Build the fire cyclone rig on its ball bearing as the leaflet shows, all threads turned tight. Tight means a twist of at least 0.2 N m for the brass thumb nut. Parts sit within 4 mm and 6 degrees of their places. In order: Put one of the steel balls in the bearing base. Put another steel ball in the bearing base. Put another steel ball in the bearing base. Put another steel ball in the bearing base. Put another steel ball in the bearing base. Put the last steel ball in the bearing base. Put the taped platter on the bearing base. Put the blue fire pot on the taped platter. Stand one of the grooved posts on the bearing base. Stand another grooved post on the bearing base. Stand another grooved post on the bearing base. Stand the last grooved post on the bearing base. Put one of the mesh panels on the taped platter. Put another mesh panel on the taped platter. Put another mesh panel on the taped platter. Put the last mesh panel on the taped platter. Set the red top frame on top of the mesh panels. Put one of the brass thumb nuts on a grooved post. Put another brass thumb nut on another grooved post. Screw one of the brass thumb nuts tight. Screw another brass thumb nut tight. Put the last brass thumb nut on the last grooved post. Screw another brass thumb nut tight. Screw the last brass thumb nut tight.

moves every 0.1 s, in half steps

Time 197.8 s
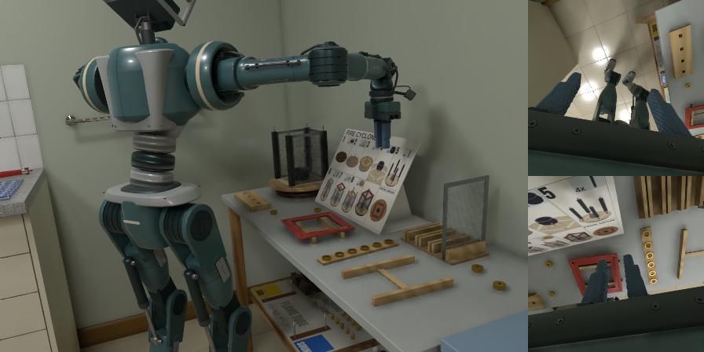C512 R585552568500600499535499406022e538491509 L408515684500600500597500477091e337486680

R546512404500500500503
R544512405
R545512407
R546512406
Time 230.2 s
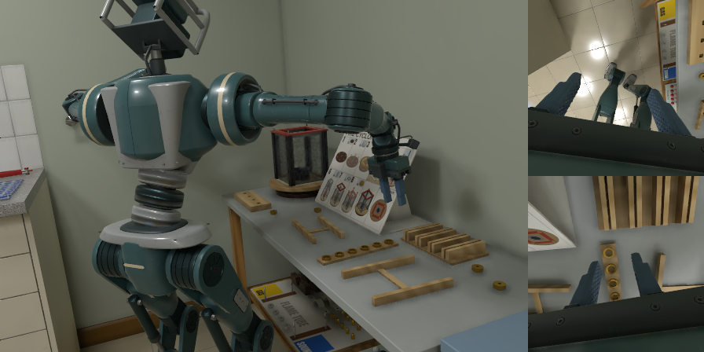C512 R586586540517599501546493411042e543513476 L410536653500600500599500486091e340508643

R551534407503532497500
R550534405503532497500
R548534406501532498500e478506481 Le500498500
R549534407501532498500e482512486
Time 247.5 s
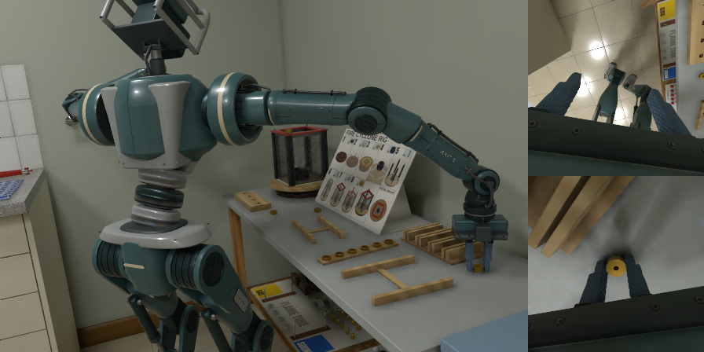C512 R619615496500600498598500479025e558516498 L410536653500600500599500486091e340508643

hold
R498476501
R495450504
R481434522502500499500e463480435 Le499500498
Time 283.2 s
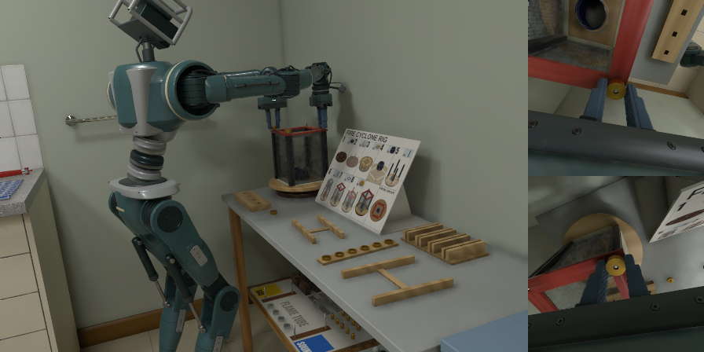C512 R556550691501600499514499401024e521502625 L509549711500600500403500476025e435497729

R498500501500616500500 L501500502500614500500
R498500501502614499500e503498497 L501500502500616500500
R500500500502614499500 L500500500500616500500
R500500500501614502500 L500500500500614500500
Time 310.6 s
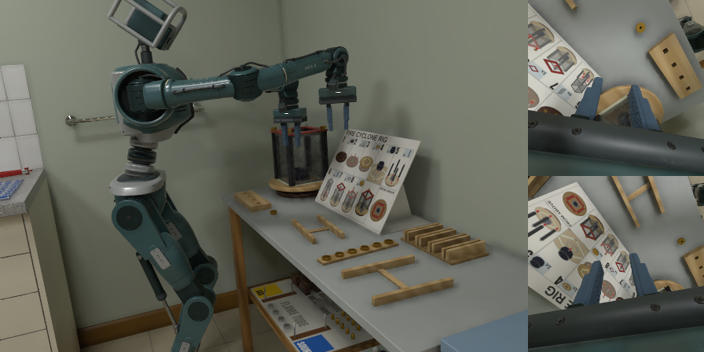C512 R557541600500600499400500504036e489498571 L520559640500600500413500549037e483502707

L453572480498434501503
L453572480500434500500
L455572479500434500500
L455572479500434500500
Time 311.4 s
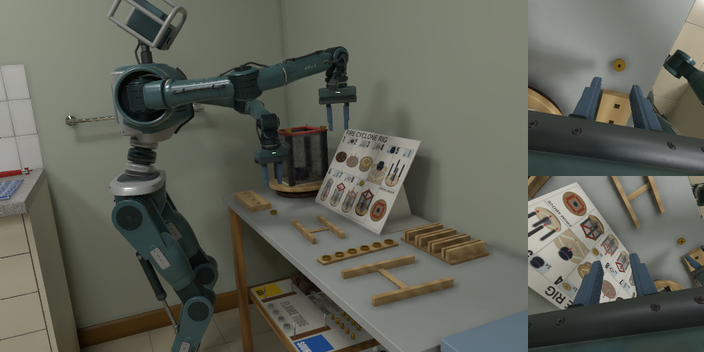C512 R557541600500600499400500504036e489498571 L501591632500600500409500458040e481520704

L489594497500488500500
L496578499
L498556501
L500528500
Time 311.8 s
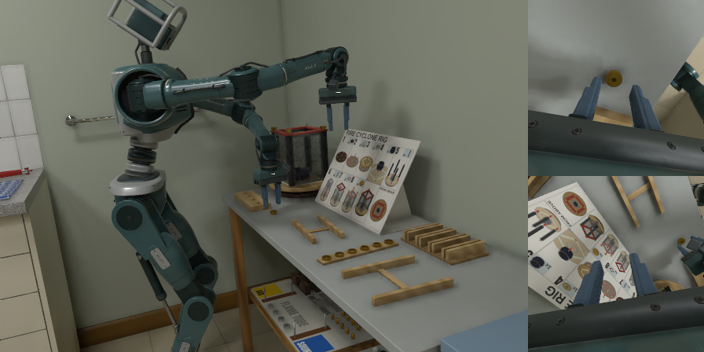C512 R557541600500600499400500504036e489498571 L500608631500600500412499453040e478529701

hold
L502500499
hold
L500502500
L501512502
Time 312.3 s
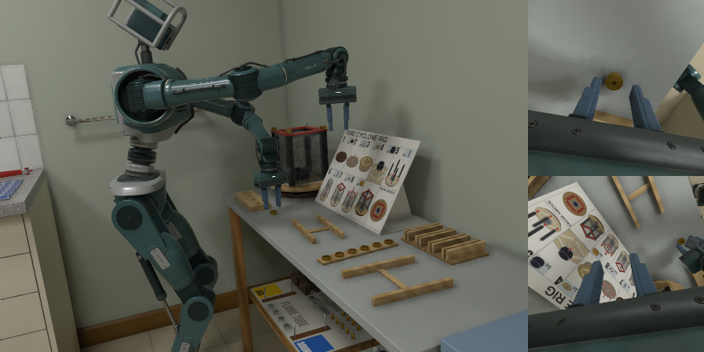C512 R557541600500600499400500504036e489498571 L500609631500600499412499453040e478530700

L503524503
L502528501
L502526499
hold
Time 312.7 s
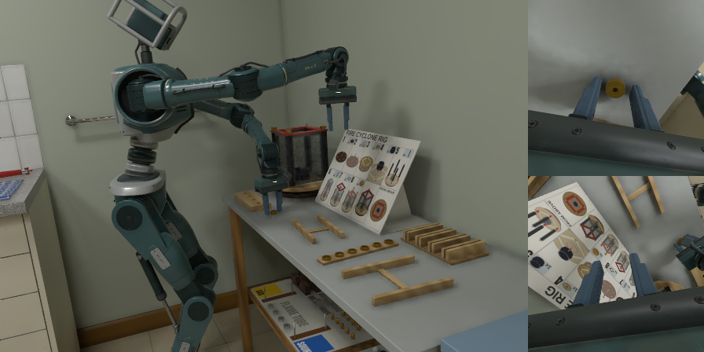C512 R557541600500600499400500504036e489498571 L500614632500600499412499453040e477533699

L501504502
hold
L500502500502500499461
hold
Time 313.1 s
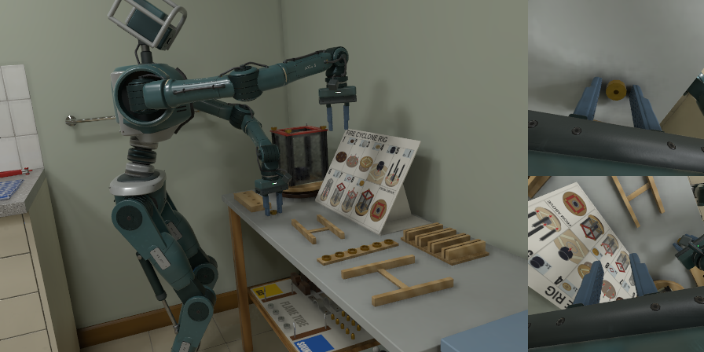C512 R557541600500600499400500504036e489498571 L500615632500600500412500453035e477533699

L498500501500500500500
hold
hold
hold
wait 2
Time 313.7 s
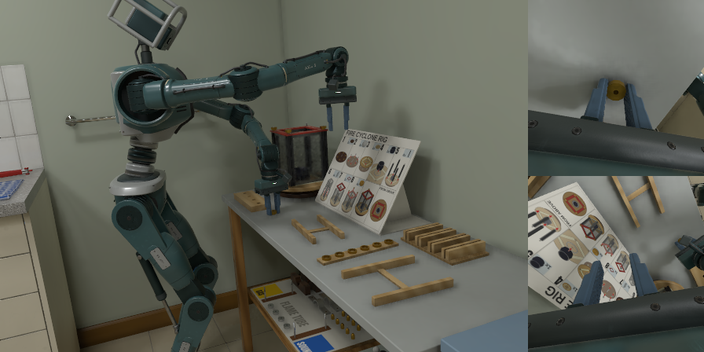C512 R557541600500600499400500504036e489498571 L500615632500600500412500453024e477533699

L502474499
L502446499
L500418500
L499402498
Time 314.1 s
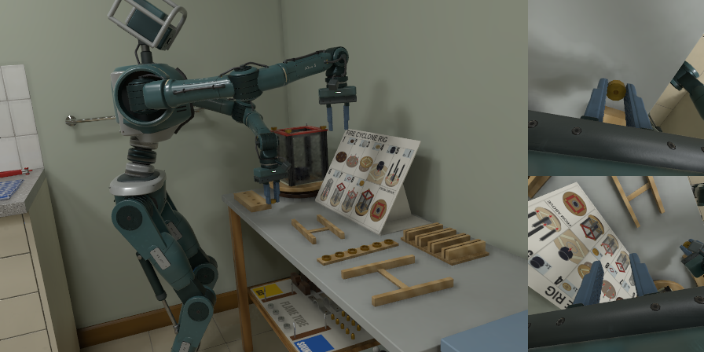C512 R557541600500600499400500504036e489498571 L500602632500600500412500453024e479528701

L499392498
L500392500500500500500
L500394500
L500394500
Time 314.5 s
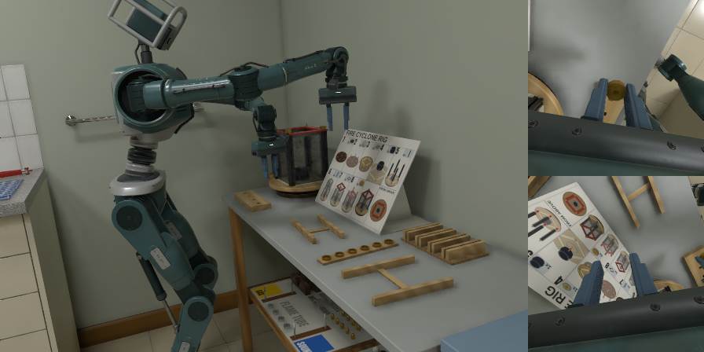C512 R557541600500600499400500504036e489498571 L500578632500600500412500453024e482516705

L499392498
L502392499
L504394505
L508400512500498500500
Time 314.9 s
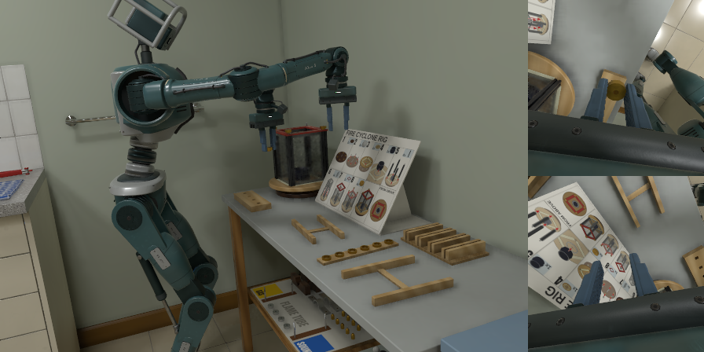C512 R557541600500600499400500504036e489498571 L501555633500600500412500453024e483504706

L513418525500484500500
L520438536500466500500
L522462542500450500500
L525476545500440500500
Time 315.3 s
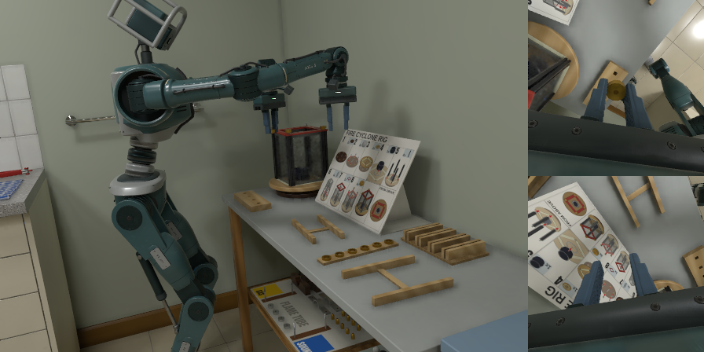C512 R557541600500600499400500504036e489498571 L505543640500600500429500430024e483496712

L526486549500436500500
L530492554500434500500
L531498558500434500500
L531498560500434500500
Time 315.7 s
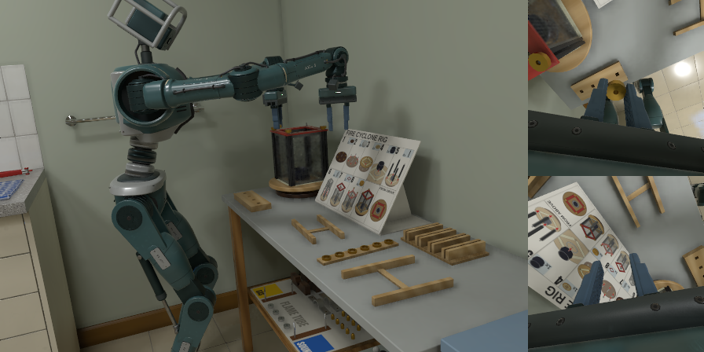C512 R557541600500600499400500504036e489498571 L512541652500600500471500404024e481495720

L531498560500434500500
L534498561501434502500
L531500560501434502500
L531500560502434499500
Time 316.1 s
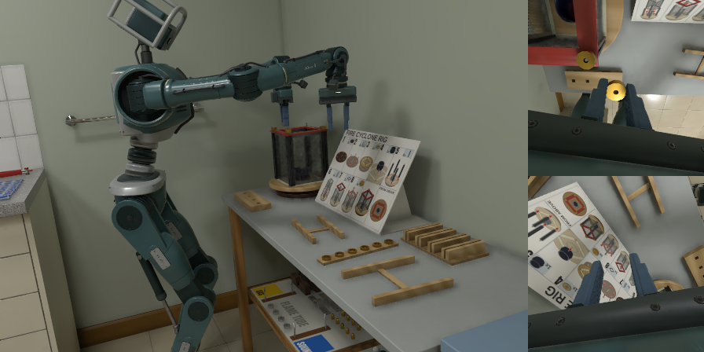C512 R557541600500600499400500504036e489498571 L519541666500600500521500402024e478495728

L531498560502436499500
L531496560500436500500
L531498560500434500500
L533498559499434498500
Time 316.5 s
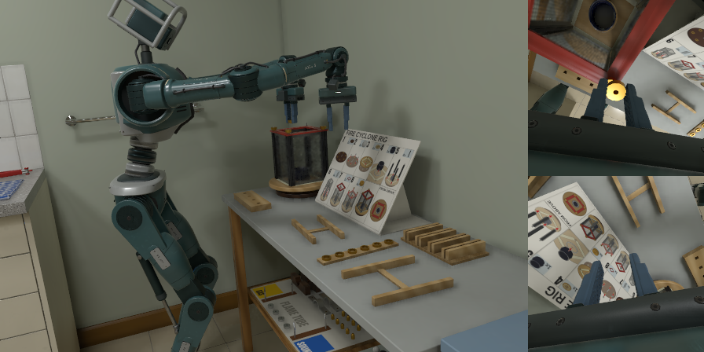C512 R557541600500600499400500504036e489498571 L526541679500600500565500424024e476495734

L533498559499434498500
L531498560500434500500
L531498560500434500500
L531498560502436499500
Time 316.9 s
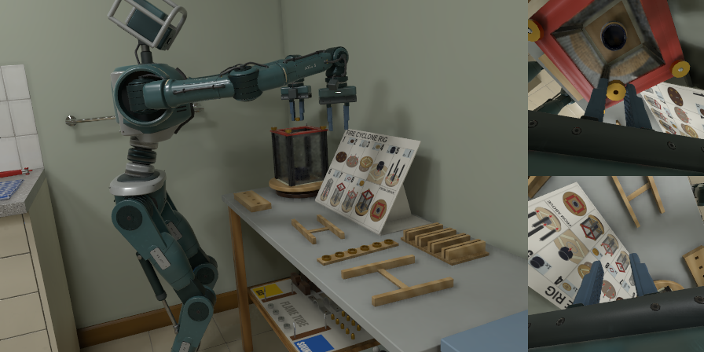C512 R557541600500600499400500504036e489498571 L533540692500600500594500465024e474495738

L533498559502436499500
L533498559500434500500
L531498560500434500500
L531498560500436500500
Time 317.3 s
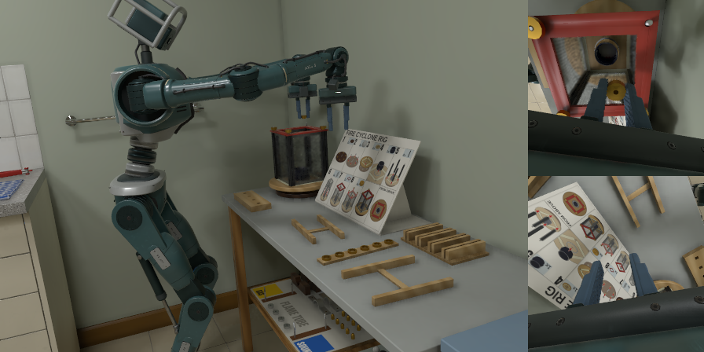C512 R557541600500600499400500504036e489498571 L540540705500600500599500514024e473495739

L531498560500434500500
L533498557500434500500
L530500554502438499500
L526504549502446499500
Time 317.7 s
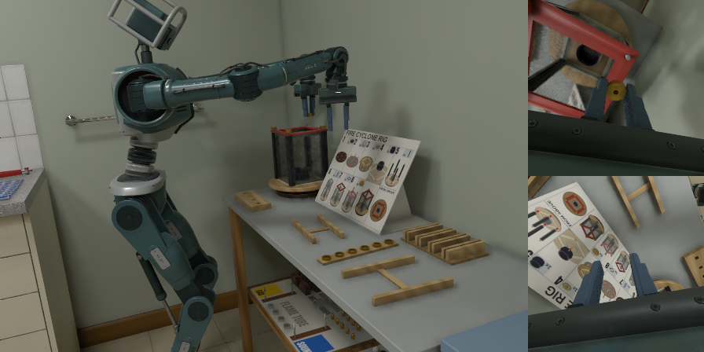C512 R557541600500600499400500504036e489498571 L547540717500600500581500558024e474494737

L517516533499466498500
L508526514499486498500
L504520505500496500500
hold
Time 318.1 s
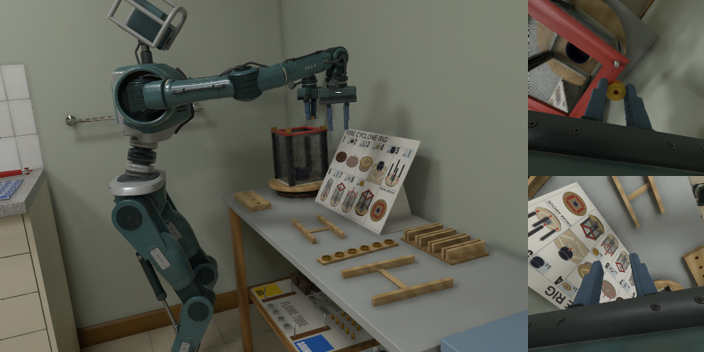C512 R557541600500600499400500504036e489498571 L549544721500600499574500568024e475496736

L499500498
hold
L498500501
L497502503500496500500
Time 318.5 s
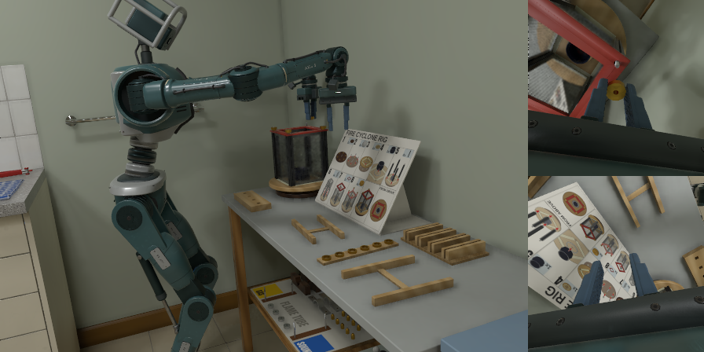C512 R557541600500600499400500504036e489498571 L548544720500600499574500568024e475496736

L493504504500492500500
L491504507500492500500
L491502507500492500500
L491502505500492500500
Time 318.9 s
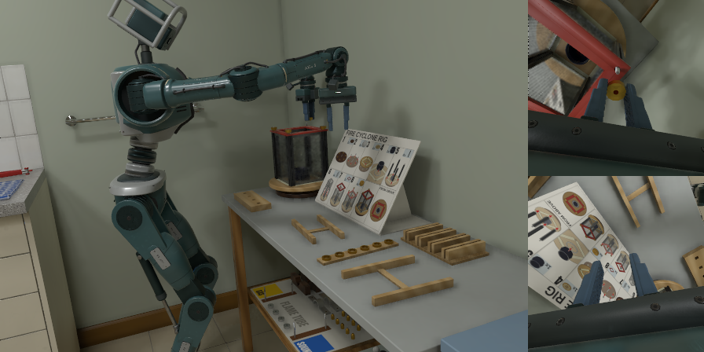C512 R557541600500600499400500504036e489498571 L547544722500600500569500572024e473497739

L491504507500492500500
L491504507500490500500
L493504506500490500500
L493504506500492500500
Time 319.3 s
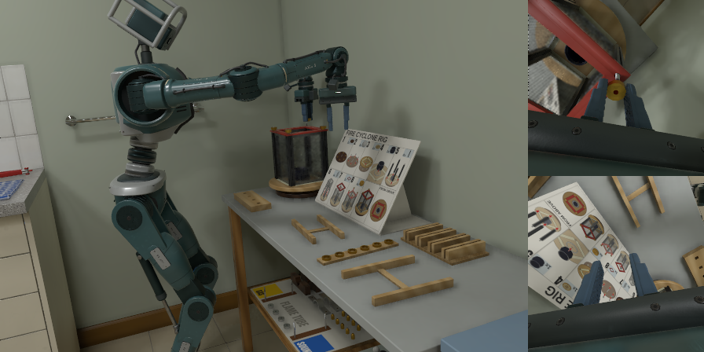C512 R557541600500600499400500504036e489498571 L545545723500600500564500577024e472497742

L491504507500492500500
L491504505502492499500
L495504504
L497506503500498500500
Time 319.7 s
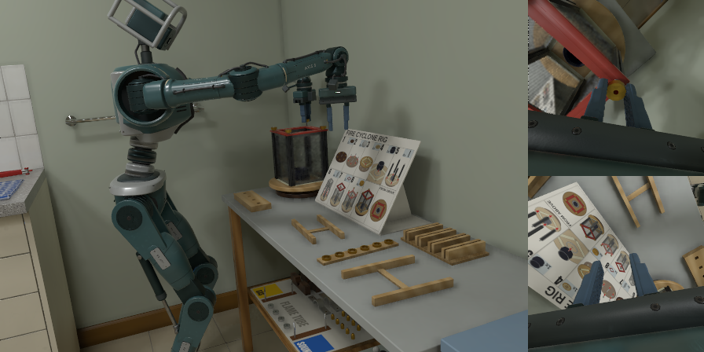C512 R557541600500600499400500504036e489498571 L544546724501600500561499579024e471498744

L499510502
L500512500
L499512498
L501510498
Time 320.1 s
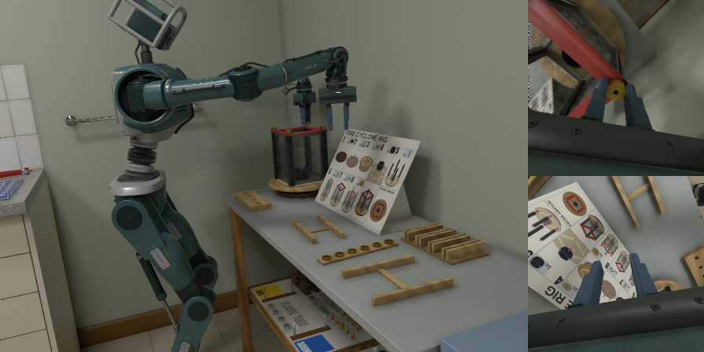C512 R557541600500600499400500504036e489498571 L543549724501600500560500580024e470499744

L500510500
L500510500
L500500500
hold
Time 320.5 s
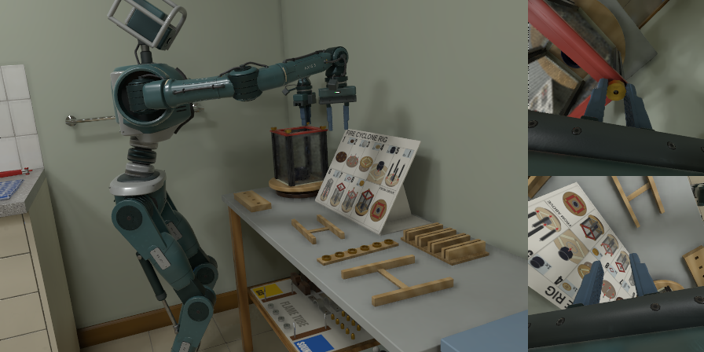C512 R557541600500600499400500504036e489498571 L544549724501600500560500580024e470499744

hold
hold
hold
hold
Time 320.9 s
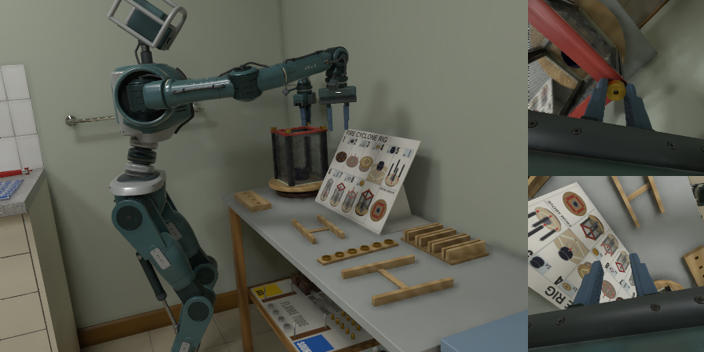C512 R557541600500600499400500504036e489498571 L544549724501600500560500580024e470499744

R496500507500484500500
R492500517500466500500
R489500526500448500500
R486500531500438500500
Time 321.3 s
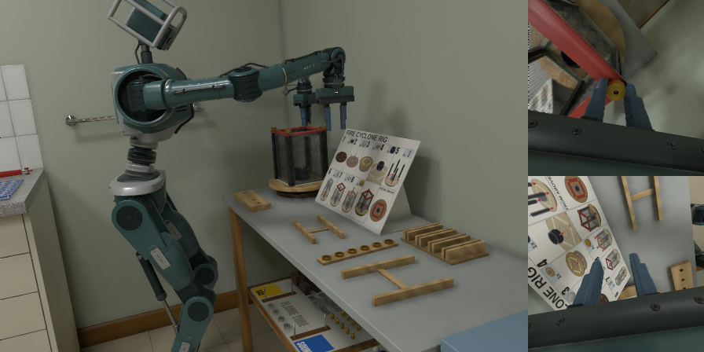C512 R555541604500600499403500475036e489498571 L544549724501600500560500580024e470499744

R484500533500434500500
R484500533501432502500
R484500533501432502500
R484500533500432500500e502492506
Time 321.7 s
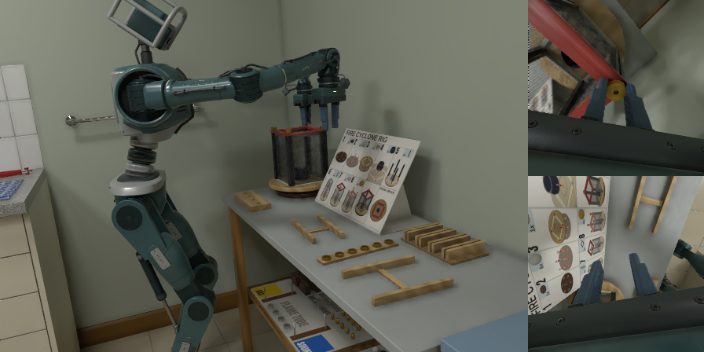C512 R552541612499600499428499430036e489499572 L544549724501600500560500580024e470499744

R484500531500432500500e502496506
R484498531500432500500e502498508
R484500533500432500500
R486500531500434500500
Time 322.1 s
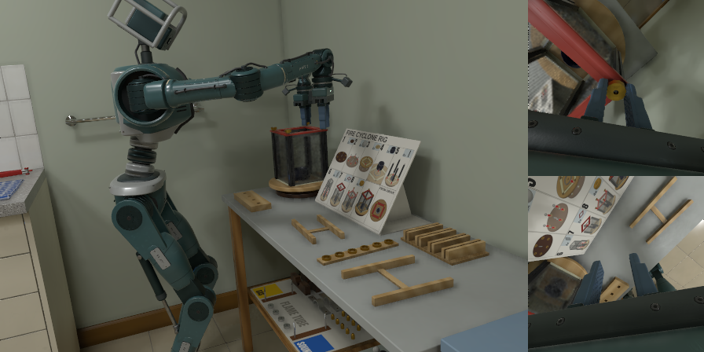C512 R548541619500600499472499404036e490498574 L544549724501600500560500580024e470499744

R484500531501432502500
R484500533501432502500
R484500533500432500500
R486500533500432500500
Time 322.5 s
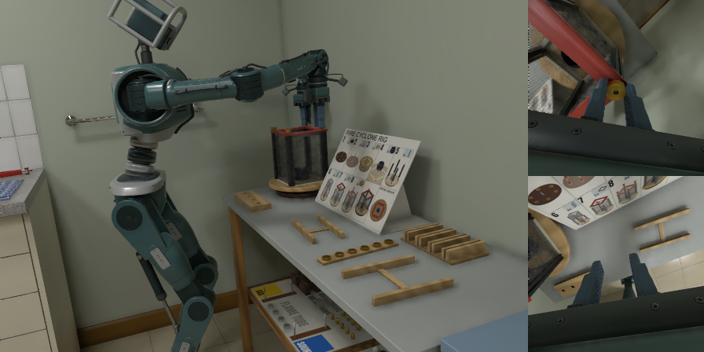C512 R545541626499600499523499403036e490499576 L544549724501600500560500580024e470499744

R486500533500432500500e502494516
R484500531500434500500e504492515
R484500531500434500500e502498514
R484500533500432500500e503498518
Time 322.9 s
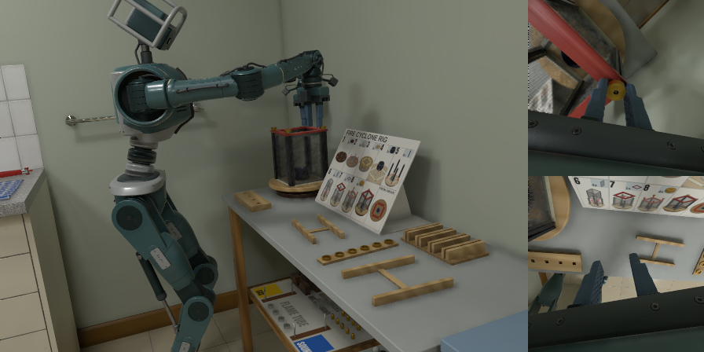C512 R541541633500600498567499426036e490498580 L544549724501600500560500580024e470499744

R484500533500432500500e503498520
R486500533501432502500e498496515
R484500531501432502500
R484498533500432500500
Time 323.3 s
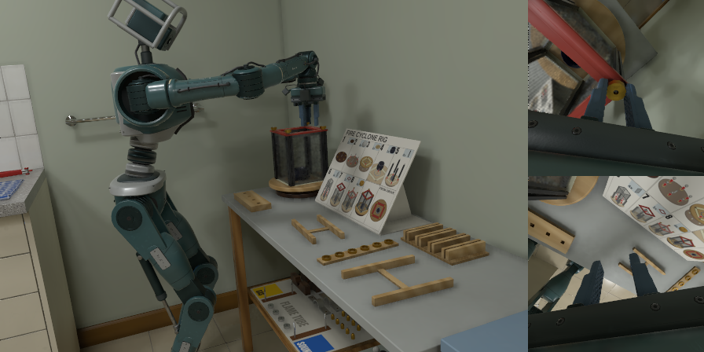C512 R538541640500600498595500469036e490498584 L544549724501600500560500580024e470499744

R484500533500432500500
R484502533500432500500
R486500531500434500500
R484500533500432500500
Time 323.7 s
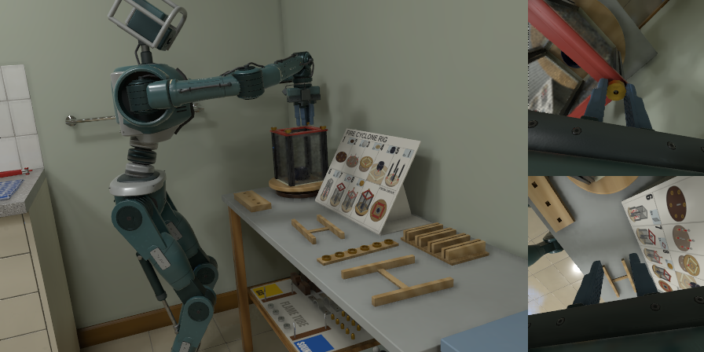C512 R535541647500600498598500519036e491498588 L544549724501600500560500580024e470499744

R484500533500432500500
R484500533501432502500e497492519
R486500531501432502500
R486500531500432500500
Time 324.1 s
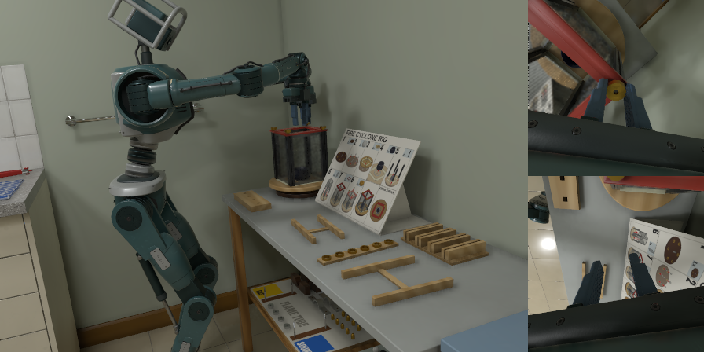C512 R531541655500600499576501566036e490497593 L544549724501600500560500580024e470500744

R486500533500434500500
R484500533500434500500
R484500531500432500500
R484500531500432500500
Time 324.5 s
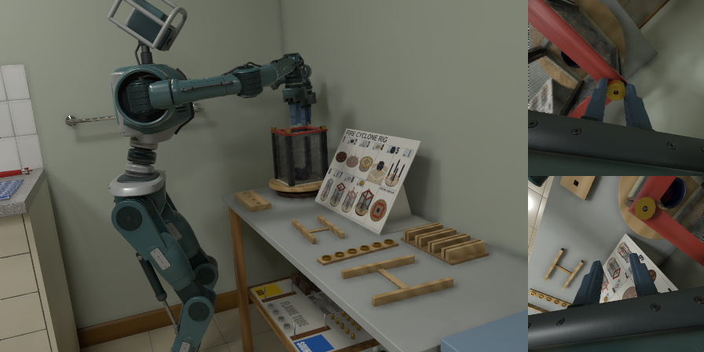C512 R528541662501600499534501594036e490497598 L544549724501600500560500580024e470500744

R486498533500432500500e497490526
R484498533500432500500
R484500533500434500500
R484502533501432502500
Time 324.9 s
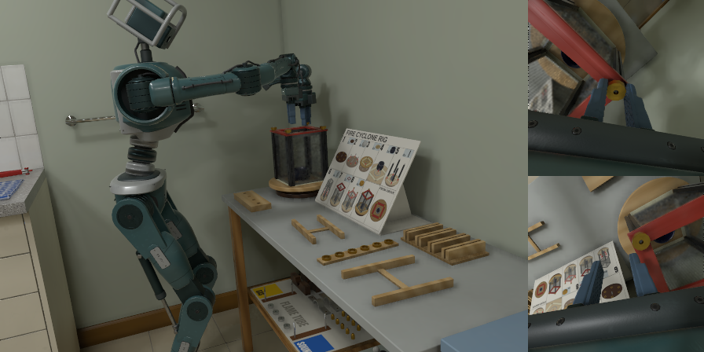C512 R524541669501600499483501599036e489496603 L544549724501600500560500580024e470499744

R486500533501432502500
R486500531502434499500
R486502531502436499500
R489506526500442500500
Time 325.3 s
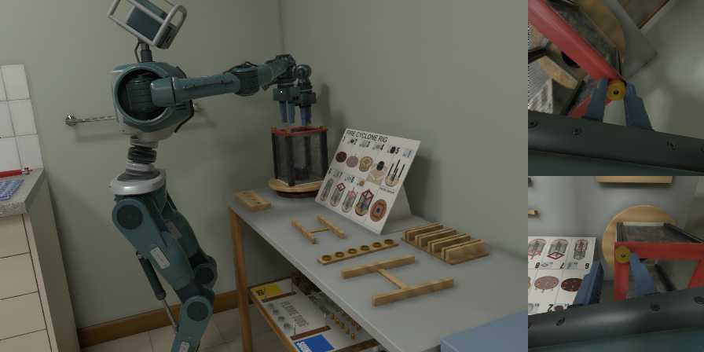C512 R521541676500600500439501579036e487496609 L544549724501600500560500580024e470499744

R493516519500462500500
R496526509500482500500
R499520502 L500500500
hold
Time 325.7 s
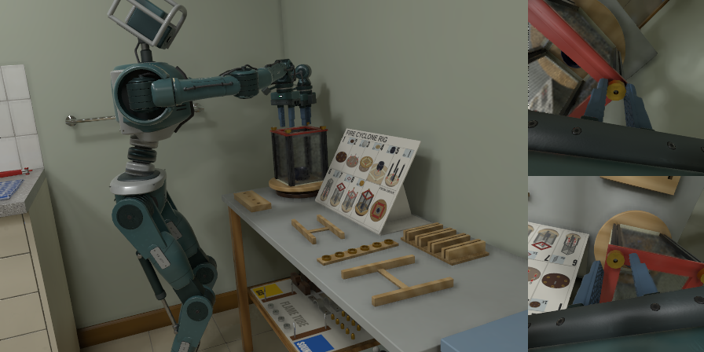C512 R521545678500600499429501570036e487498611 L544549724501600500560500580024e470499744

R500500500
hold
R500502500
R500510500
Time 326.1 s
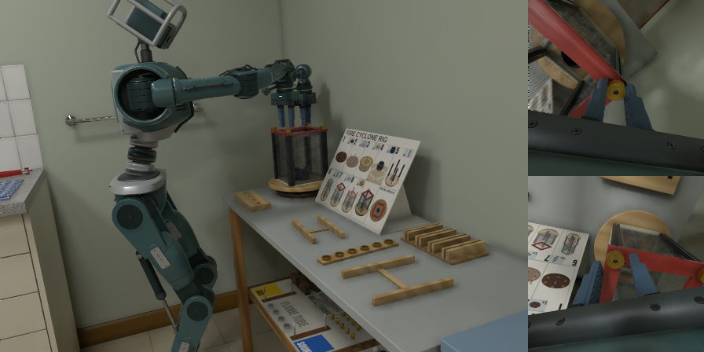C512 R521545678501600500429501570036e487499611 L544549724501600500560500580024e470499744

R500520500
R500524500
R502522499500500500464
R502512499
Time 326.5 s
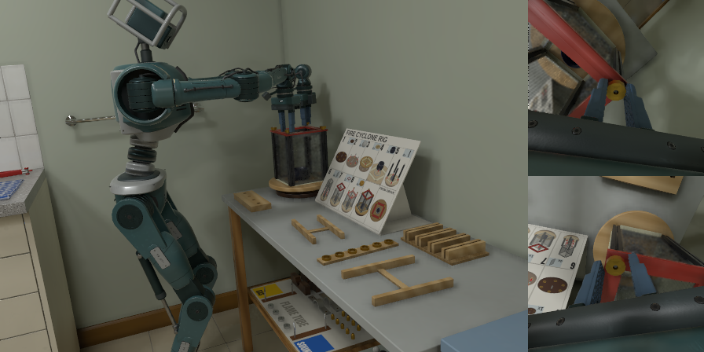C512 R521550678500600500429501570030e487501611 L544549724501600500560500580024e470499744

R500504500
hold
R500500500500508500500 L500500500500508500500
R500500500500548500500 L500500500501546502500
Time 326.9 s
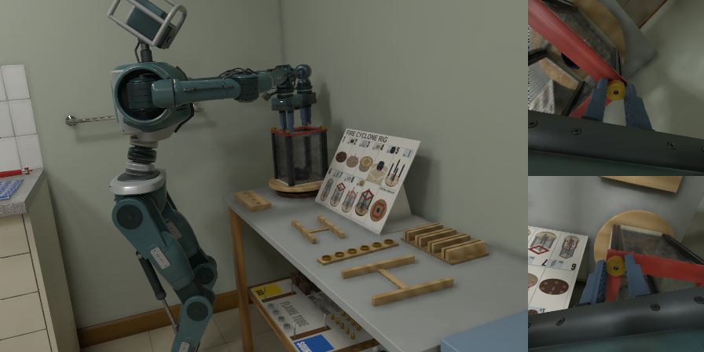C512 R521550678501600500434501575025e487501611 L544549724500600500566500576024e470499744

R500500500500592500500 L501500502501590502500
R500500500500612500500 L501500502500612500500
R500500500500614500500e499498498 L501500502500614500500
R500500500500614500500 L501500502502614499500
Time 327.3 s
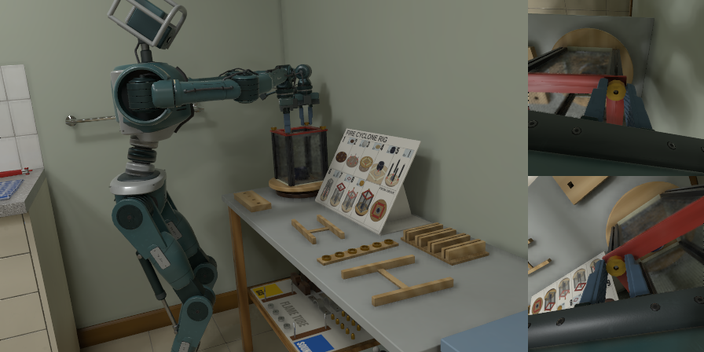C512 R521550678501600500510500600025e487502611 L544549724500600500600500504024e470499744

R500500500500616500500 L500500500502616499500
R500500500500616500500 L501500502502616499500
R500500500500614500500 L501500502502614499500
R500500500500614500500 L501500502502614499500
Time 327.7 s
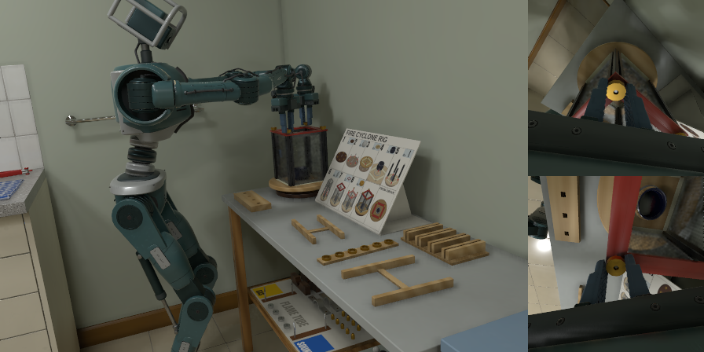C512 R521550678500600499582500557025e486503612 L544550724501600500568500427024e470499744

R499500498500616500500e499502498 L502500499500614500500
R499500498500616500500 L502500499500614500500
R499500498500614500500 L502500499502616499500
R499500498500614500500e501502496 L500500500502616499500
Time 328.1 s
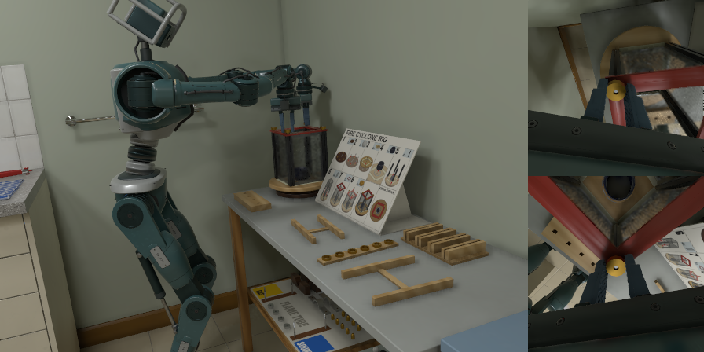C512 R521550678500600500597500474025e486504612 L544550724501600500488500401024e471498744

R499500498500614500500 L500500500500614500500
R499500498500616500500 L500500500500614500500
R500500500500614500500 L500500500502614499500
R500500500500616500500 L500500500502616499500
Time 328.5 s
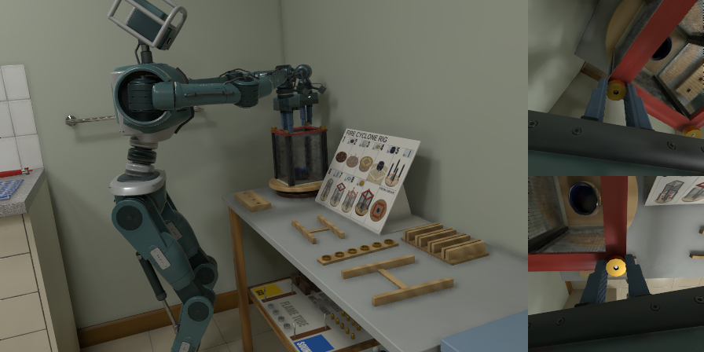C512 R521550678500600500544500410025e486506612 L544550724500600500417500444024e471499744

R500500500500614500500 L500500500500616500500e498494501
R500500500500616500500 L500500500500616500500
R498500501500616500500 L498500499502614499500
R498500501500614500500 L498500499500614500500
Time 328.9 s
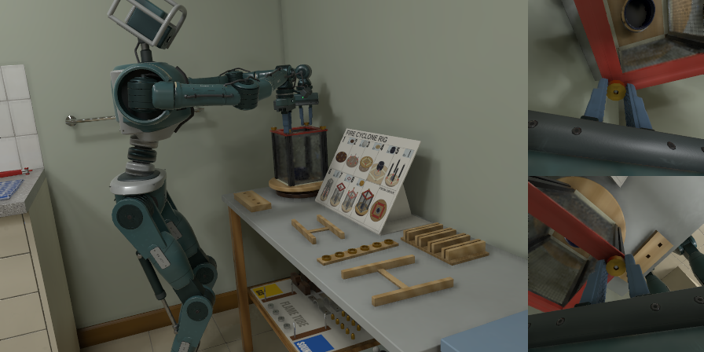C512 R521550678500600500459500409025e486507612 L544550724501600500404501527024e471499744

R500500500500614500500e498506501 L500500500500616500500
R500500500500614500500 L500500500500616500500
R500500500500616500500 L498500499501616502500
R500500500500616500500e498506501 L498500501501614502500
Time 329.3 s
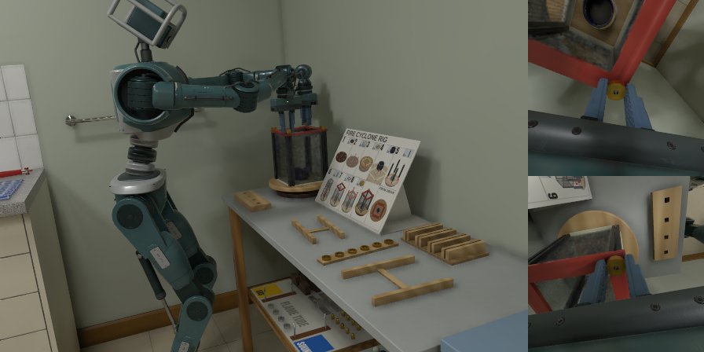C512 R521550678500600500404500472025e485509613 L544550724500600500458500591024e471499744

R500500500500608500510 L500500500500608500512
R500500500500566500500 L500500500500568500500
R500500500500524500500
hold
